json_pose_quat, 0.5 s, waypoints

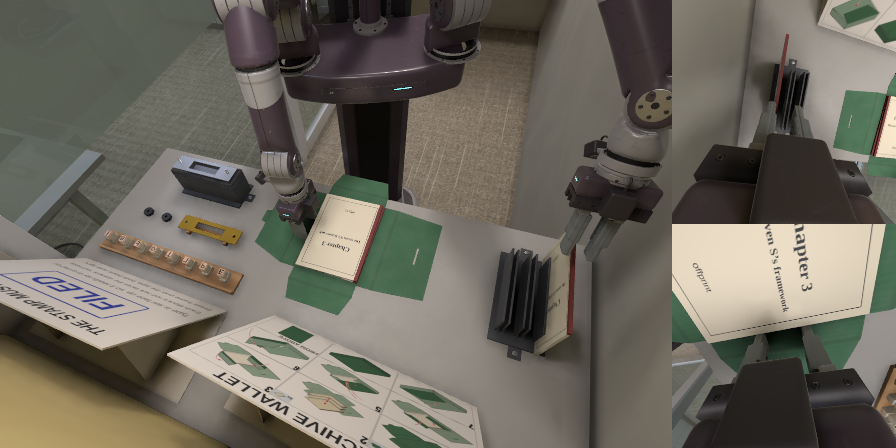R 410 -170 14, 1 4 -100, 94 -33 -1, 50. L 591 315 198, 41 -17 -90, -33 -94 2, 24. Base. Camera 873 -5 722, -54 -11 -83, -3 99 -11
{"right": {"position": [0.410, -0.170, 0.014], "rotation": [0.015, -0.815, -0.579, -0.016], "gripper": 0.050}, "left": {"position": [0.591, 0.315, 0.198], "rotation": [0.050, 0.960, -0.161, 0.223], "gripper": 0.024}, "base": [0.000, 0.000, 0.000]}

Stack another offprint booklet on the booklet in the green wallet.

{"right": {"position": [0.411, -0.170, 0.014], "rotation": [0.018, -0.815, -0.579, -0.016]}, "left": {"position": [0.621, 0.314, 0.144], "rotation": [0.039, 0.960, -0.162, 0.224]}}
